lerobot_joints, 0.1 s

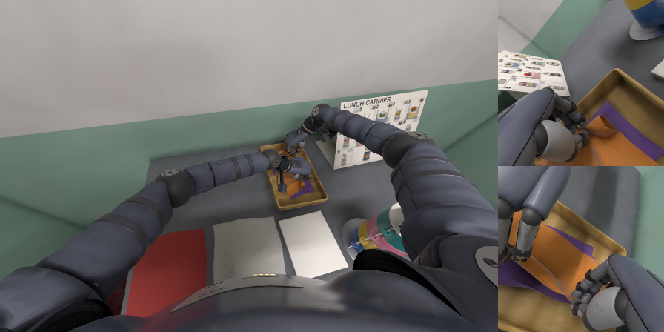R joints 68 40 -86 54 109 -66 -81, 596 -302 46, -1 -20 -98, 6 98 -20, 0, tips 16 41 123, 20 55 125, 4 55 125, -12 49 122, -28 51 109. L joints 59 -11 -92 57 87 -29 -40, 455 -285 47, 10 -25 -96, 6 97 -25, 0, tips 15 -46 122, 21 -58 125, 4 -57 124, -12 -55 122, -28 -57 109. Torso joints 736. Base. Head -9 54. Camera 122 -11 657, 58 -9 -81, -15 -99 0
{"right_j1.pos": 68.0, "right_j2.pos": 39.7, "right_j3.pos": -86.0, "right_j4.pos": 53.6, "right_j5.pos": 108.6, "right_j6.pos": -65.8, "right_j7.pos": -81.3, "right_grip.pos": 0, "right_thumb_x.pos": 16.2, "right_thumb_y.pos": 41.2, "right_thumb_z.pos": 122.7, "right_index_x.pos": 20.2, "right_index_y.pos": 54.9, "right_index_z.pos": 125.1, "right_middle_x.pos": 4.2, "right_middle_y.pos": 54.7, "right_middle_z.pos": 124.8, "right_ring_x.pos": -12.4, "right_ring_y.pos": 49.2, "right_ring_z.pos": 121.8, "right_little_x.pos": -28.0, "right_little_y.pos": 51.5, "right_little_z.pos": 109.2, "left_j1.pos": 58.6, "left_j2.pos": -10.6, "left_j3.pos": -91.8, "left_j4.pos": 57.1, "left_j5.pos": 86.6, "left_j6.pos": -28.7, "left_j7.pos": -40.5, "left_grip.pos": 0, "left_thumb_x.pos": 14.8, "left_thumb_y.pos": -46.4, "left_thumb_z.pos": 121.6, "left_index_x.pos": 21.0, "left_index_y.pos": -58.2, "left_index_z.pos": 124.8, "left_middle_x.pos": 4.1, "left_middle_y.pos": -57.3, "left_middle_z.pos": 123.9, "left_ring_x.pos": -12.5, "left_ring_y.pos": -54.6, "left_ring_z.pos": 121.5, "left_little_x.pos": -28.0, "left_little_y.pos": -56.7, "left_little_z.pos": 108.8, "t1.pos": 735.7, "forward.pos": 0.0, "left.pos": 0.0, "turn_left.pos": 0.0, "pan.pos": -8.6, "tilt.pos": 54.4}

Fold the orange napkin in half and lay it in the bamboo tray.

{"right_j1.pos": 68.7, "right_j2.pos": 40.1, "right_j3.pos": -86.0, "right_j4.pos": 55.4, "right_j5.pos": 108.1, "right_j6.pos": -66.1, "right_j7.pos": -79.5, "right_grip.pos": 0, "right_thumb_x.pos": 16.4, "right_thumb_y.pos": 52.4, "right_thumb_z.pos": 118.5, "right_index_x.pos": 20.4, "right_index_y.pos": 47.0, "right_index_z.pos": 121.7, "right_middle_x.pos": 4.4, "right_middle_y.pos": 50.6, "right_middle_z.pos": 122.9, "right_ring_x.pos": -12.4, "right_ring_y.pos": 49.1, "right_ring_z.pos": 121.8, "right_little_x.pos": -27.9, "right_little_y.pos": 51.4, "right_little_z.pos": 109.3, "left_j1.pos": 60.2, "left_j2.pos": -9.0, "left_j3.pos": -92.2, "left_j4.pos": 60.1, "left_j5.pos": 86.7, "left_j6.pos": -29.2, "left_j7.pos": -38.7, "left_grip.pos": 0, "left_thumb_x.pos": 16.9, "left_thumb_y.pos": -54.3, "left_thumb_z.pos": 118.0, "left_index_x.pos": 20.6, "left_index_y.pos": -50.8, "left_index_z.pos": 122.2, "left_middle_x.pos": 4.2, "left_middle_y.pos": -56.2, "left_middle_z.pos": 123.5, "left_ring_x.pos": -12.5, "left_ring_y.pos": -55.0, "left_ring_z.pos": 121.5, "left_little_x.pos": -27.9, "left_little_y.pos": -57.1, "left_little_z.pos": 108.9, "t1.pos": 735.7, "forward.pos": 0.0, "left.pos": 0.0, "turn_left.pos": 0.0, "pan.pos": -8.6, "tilt.pos": 54.3}
